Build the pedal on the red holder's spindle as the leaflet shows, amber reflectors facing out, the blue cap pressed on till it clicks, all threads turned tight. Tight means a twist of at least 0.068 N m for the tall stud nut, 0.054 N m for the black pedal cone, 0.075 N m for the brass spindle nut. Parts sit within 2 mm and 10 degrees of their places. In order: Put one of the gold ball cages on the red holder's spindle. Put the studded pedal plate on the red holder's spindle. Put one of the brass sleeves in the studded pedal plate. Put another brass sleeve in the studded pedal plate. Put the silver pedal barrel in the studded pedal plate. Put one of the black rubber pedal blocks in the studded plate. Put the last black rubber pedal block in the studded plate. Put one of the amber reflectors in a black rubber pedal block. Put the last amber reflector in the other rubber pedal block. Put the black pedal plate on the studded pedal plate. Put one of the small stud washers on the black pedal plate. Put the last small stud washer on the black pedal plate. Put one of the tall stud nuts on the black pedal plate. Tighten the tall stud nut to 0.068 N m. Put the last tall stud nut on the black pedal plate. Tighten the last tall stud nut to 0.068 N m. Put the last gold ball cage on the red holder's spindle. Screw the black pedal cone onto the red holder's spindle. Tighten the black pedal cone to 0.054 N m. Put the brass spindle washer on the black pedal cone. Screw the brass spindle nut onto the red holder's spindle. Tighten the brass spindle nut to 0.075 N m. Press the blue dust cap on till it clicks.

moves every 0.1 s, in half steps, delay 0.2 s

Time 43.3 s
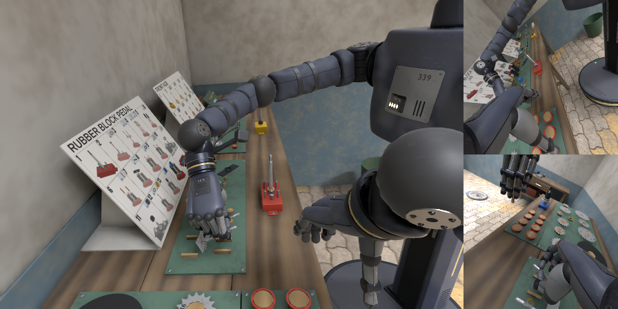C525 R491600364526597499497500400000t518537607i519552608m507545563r489543556l478542551e518547455 L534579322499600500521500402096t515512623i521394624m504394625r487393622l472396602e605565293

R483492501
R490498501
R497500501
hold
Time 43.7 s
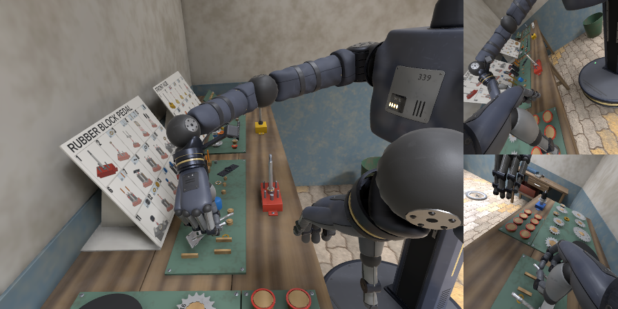C525 R485597364526597499497500400000t518537607i519552608m507545563r489543556l478542551e519546451 L534579322499600500521500402096t515512623i521394624m504394625r487393622l472396602e605565293

hold
hold
R502502501501500503500
R506502499504500505500
R511504497507498507500e499486502
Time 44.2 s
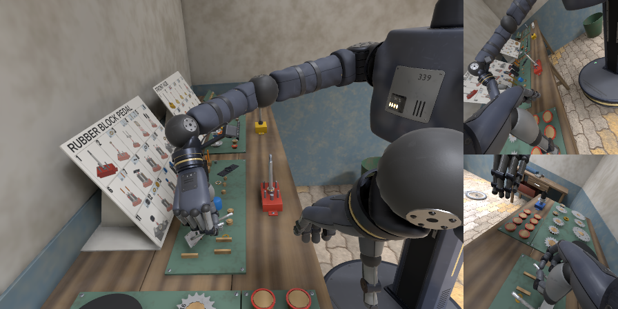C525 R485597364526597499497500400000t518537607i519552608m507545563r489543556l478542551e519546451 L534579322499600500521500402096t515512623i521394624m504394625r487393622l472396602e605565293

R517508496510498511500e499484506
R519510496512498515500e499484506
R522514495514498518500e497482501
R525516494516496520500e500480496
